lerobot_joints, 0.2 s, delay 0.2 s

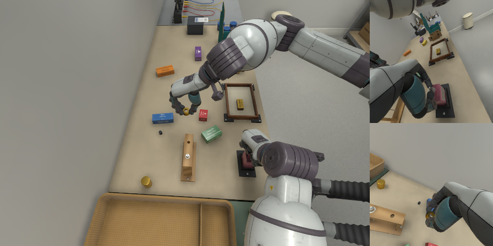R joints 129 34 -75 104 -119 89 -116, 806 -31 174, -1 0 -100, 100 5 -1, 16, tips 21 38 154, 34 72 155, 9 76 154. L joints 107 49 -60 137 74 -76 29, 544 33 87, -1 0 -100, -56 83 0, 3, tips 24 -40 133, 28 -70 135, 9 -55 79. Torso joints 256. Base. Camera 655 352 696, 21 -52 -83, -94 -33 -4
{"right_j1.pos": 128.6, "right_j2.pos": 33.9, "right_j3.pos": -75.3, "right_j4.pos": 104.1, "right_j5.pos": -118.8, "right_j6.pos": 89.4, "right_j7.pos": -116.0, "right_grip.pos": 13, "right_thumb_x.pos": 20.7, "right_thumb_y.pos": 37.6, "right_thumb_z.pos": 153.5, "right_index_x.pos": 33.9, "right_index_y.pos": 72.0, "right_index_z.pos": 154.7, "right_middle_x.pos": 8.9, "right_middle_y.pos": 76.0, "right_middle_z.pos": 154.4, "left_j1.pos": 107.2, "left_j2.pos": 49.3, "left_j3.pos": -60.4, "left_j4.pos": 137.3, "left_j5.pos": 74.2, "left_j6.pos": -76.1, "left_j7.pos": 28.6, "left_grip.pos": 2, "left_thumb_x.pos": 23.6, "left_thumb_y.pos": -39.7, "left_thumb_z.pos": 132.7, "left_index_x.pos": 27.6, "left_index_y.pos": -70.1, "left_index_z.pos": 135.2, "left_middle_x.pos": 8.6, "left_middle_y.pos": -55.4, "left_middle_z.pos": 79.1, "t1.pos": 256.2, "forward.pos": 0.0, "left.pos": 0.0, "turn_left.pos": 0.0}

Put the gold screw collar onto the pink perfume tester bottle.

{"right_j1.pos": 128.6, "right_j2.pos": 33.9, "right_j3.pos": -75.3, "right_j4.pos": 104.1, "right_j5.pos": -118.8, "right_j6.pos": 89.4, "right_j7.pos": -116.0, "right_grip.pos": 1, "right_thumb_x.pos": 22.4, "right_thumb_y.pos": 48.3, "right_thumb_z.pos": 150.6, "right_index_x.pos": 33.0, "right_index_y.pos": 67.7, "right_index_z.pos": 153.3, "right_middle_x.pos": 8.8, "right_middle_y.pos": 71.6, "right_middle_z.pos": 152.6, "left_j1.pos": 108.5, "left_j2.pos": 48.9, "left_j3.pos": -59.5, "left_j4.pos": 137.1, "left_j5.pos": 76.0, "left_j6.pos": -77.2, "left_j7.pos": 28.9, "left_grip.pos": 11, "left_thumb_x.pos": 23.6, "left_thumb_y.pos": -32.7, "left_thumb_z.pos": 133.6, "left_index_x.pos": 26.6, "left_index_y.pos": -80.2, "left_index_z.pos": 135.2, "left_middle_x.pos": 8.6, "left_middle_y.pos": -54.3, "left_middle_z.pos": 85.1, "t1.pos": 256.2, "forward.pos": -0.2, "left.pos": 0.0, "turn_left.pos": 0.0}
